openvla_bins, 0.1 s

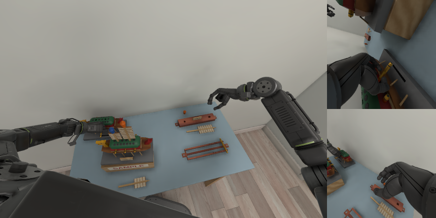R 221 -17 599, -45 70 55, -42 -71 56, 22, tips 13 22 104, 20 57 106, 5 57 105, -8 33 56, -18 33 50. L -371 129 810, -5 19 98, -100 5 -6, 10, tips 15 -23 91, 14 -55 92, 6 -36 61, -8 -35 54, -18 -32 49. Base. Head 15 52. Camera 789, 0 -61 -79

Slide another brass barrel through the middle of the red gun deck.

128 128 128 128 128 128 69 128 128 128 128 128 128 128 128 128 128 128 128 128 128 128 128 129 127 131 128 128 33 128 128 128 128 128 128 128 128 128 128 128 128 128 128 128 128 128 128 128 128
